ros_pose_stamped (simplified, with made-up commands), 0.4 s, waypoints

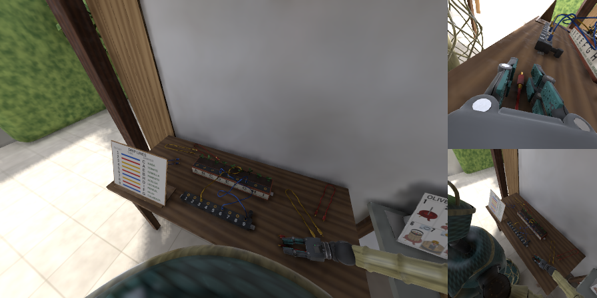R 457 -162 30, -17 93 -34, 98 18 1, 29. Base. Head 23 42. Camera 127 31 862, 69 29 -66, 39 -92 0
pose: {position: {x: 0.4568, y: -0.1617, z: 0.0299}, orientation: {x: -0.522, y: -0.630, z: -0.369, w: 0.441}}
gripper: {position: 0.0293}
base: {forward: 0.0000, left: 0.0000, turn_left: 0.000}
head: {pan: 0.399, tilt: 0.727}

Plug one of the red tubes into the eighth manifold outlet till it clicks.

pose: {position: {x: 0.4567, y: -0.1598, z: 0.0296}, orientation: {x: -0.524, y: -0.628, z: -0.372, w: 0.439}}
gripper: {position: 0.0000}
base: {forward: -0.0001, left: 0.0000, turn_left: 0.000}
